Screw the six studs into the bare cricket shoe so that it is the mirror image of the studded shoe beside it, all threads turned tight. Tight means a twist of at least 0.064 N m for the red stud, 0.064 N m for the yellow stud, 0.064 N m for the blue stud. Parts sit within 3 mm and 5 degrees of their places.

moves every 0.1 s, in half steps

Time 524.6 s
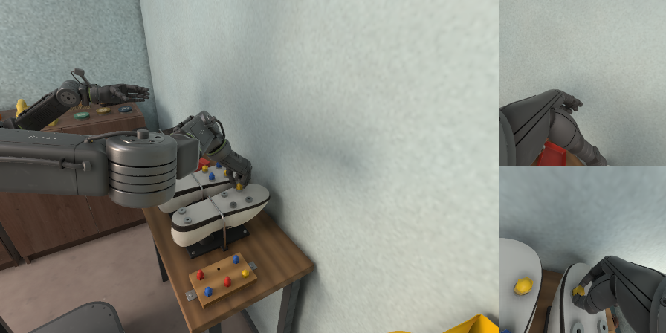C532 R497616409499600501600501502004t512529604i513553605m506538553r491536547l482535543e464554336 L409575475593509464464498407081t513510603i518411604m503411605r489410602l476412586e297608452

hold
hold
hold
hold
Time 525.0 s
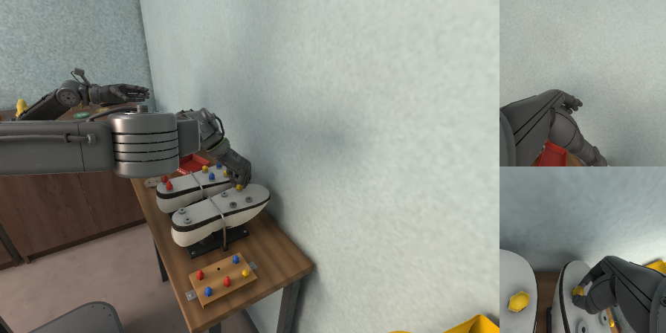C532 R497616409500600500598500481004t512528604i513552605m506538553r491536547l482535543e464549341 L409575476593509464464498407081t513510603i518411604m503411605r489410602l476412586e297608452

hold
R500500498500504500500t501507498i501492498e499498510
R500500498500506500500t500501500i500499500e499486514
R498498500500492500500t500499500i500501500e500480504
